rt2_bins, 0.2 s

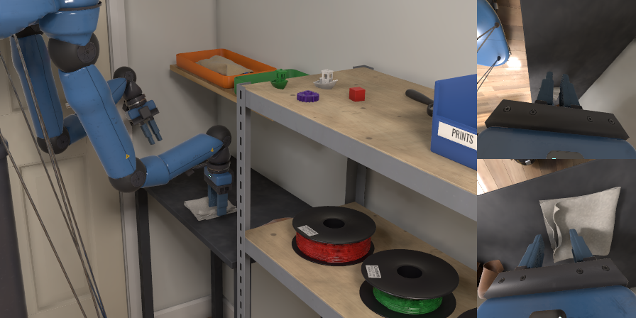R 508 -96 29, 0 6 -100, 7 100 6, 51. L 465 254 145, 29 -34 -90, 95 0 30, 17. Base. Camera -367 -1725 899, 47 81 -36, 86 -50 0

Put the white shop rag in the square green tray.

0 128 128 124 128 128 128 118 128 128 128 128 128 128 209 128 128 128
